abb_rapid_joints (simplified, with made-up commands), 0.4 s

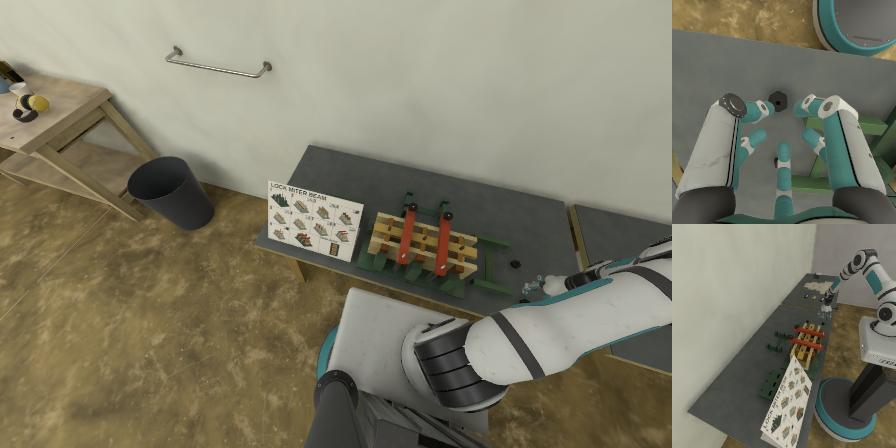R joints 53 54 93 0 33 -95, 398 -449 93, -1 0 -100, 74 67 0, 49, tips 0 -33 146, 31 -10 147, 19 26 147, -19 26 147, -30 -10 147. Torso joints 820. Base. Camera 6 203 950, 48 15 -86, 29 -96 0
MoveAbsJ [53.0,53.9,93.0,-0.3,33.3,-94.7], v10, fine, tool0;
g_MoveTo 48.6;
Set_thumb [0.0,-32.5,146.2];
Set_index [30.5,-10.0,146.7];
Set_middle [18.8,25.7,146.7];
Set_ring [-19.0,26.3,146.7];
Set_little [-30.3,-10.1,146.5];
Set_torso [819.7];
Set_base [0.0,0.0,0.0];

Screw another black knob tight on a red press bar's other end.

MoveAbsJ [54.1,58.3,90.0,0.1,31.6,-121.8], v100, fine, tool0;
Set_thumb [0.0,-32.6,146.2];
Set_index [30.9,-10.0,146.3];
Set_middle [19.3,26.5,146.8];
Set_ring [-19.0,26.5,146.6];
Set_little [-30.4,-10.3,146.5];
Set_base [0.1,0.1,0.0];
